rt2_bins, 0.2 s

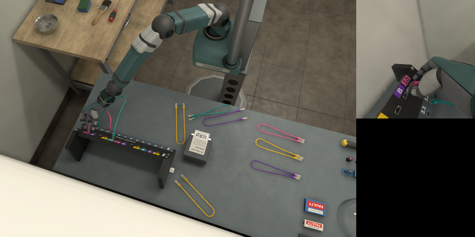R 517 682 989, -10 82 -57, 99 8 -6, 13, tips 15 28 125, 15 69 125, 6 43 75. Base. Camera -75 930 2090, 16 -35 -93, -95 -30 -5

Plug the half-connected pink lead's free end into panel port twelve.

0 127 128 131 128 128 128 222 128 128 128 128 128 128 128 128 128 128 128 128
